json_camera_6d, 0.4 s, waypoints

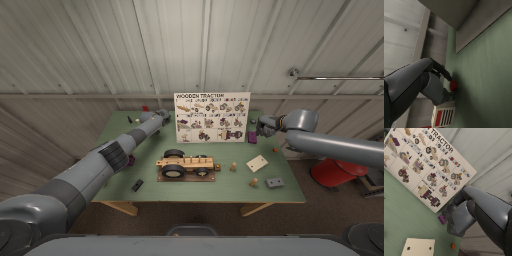R 323 27 647, 1 64 77, -17 -76 63, 0, tips 23 44 80, 24 48 124, 6 44 75, -13 40 67. L -198 -64 947, -26 15 95, -78 55 -30, 16, tips 17 -24 123, 26 -69 125, 6 -44 73, -13 -41 66. Base. Head 0 50. Camera 1526, 0 -64 -77
{"right": {"position": [0.323, 0.027, 0.647], "rotation": [-0.985, 0.135, -0.105, -0.171, -0.756, 0.632], "gripper": 0.000, "thumb": [0.023, 0.044, 0.080], "index": [0.024, 0.048, 0.124], "middle": [0.006, 0.044, 0.075], "ring": [-0.013, 0.040, 0.067]}, "left": {"position": [-0.198, -0.064, 0.947], "rotation": [0.573, 0.819, 0.027, -0.778, 0.553, -0.298], "gripper": 0.016, "thumb": [0.017, -0.024, 0.123], "index": [0.026, -0.069, 0.125], "middle": [0.006, -0.044, 0.073], "ring": [-0.013, -0.041, 0.066]}, "base": [0.000, 0.000, 0.000], "head": [0.002, 0.873]}

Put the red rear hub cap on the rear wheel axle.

{"right": {"position": [0.323, 0.027, 0.647], "rotation": [-0.986, 0.131, -0.107, -0.169, -0.750, 0.640], "gripper": 0.000, "thumb": [0.025, 0.044, 0.079], "index": [0.024, 0.047, 0.124], "middle": [0.006, 0.043, 0.075], "ring": [-0.013, 0.040, 0.067]}, "left": {"position": [-0.197, -0.061, 0.951], "rotation": [0.572, 0.820, 0.026, -0.778, 0.553, -0.300], "gripper": 0.021, "thumb": [0.017, -0.021, 0.124], "index": [0.026, -0.072, 0.125], "middle": [0.006, -0.044, 0.075], "ring": [-0.013, -0.041, 0.066]}, "base": [0.000, 0.000, 0.000], "head": [0.002, 0.873]}
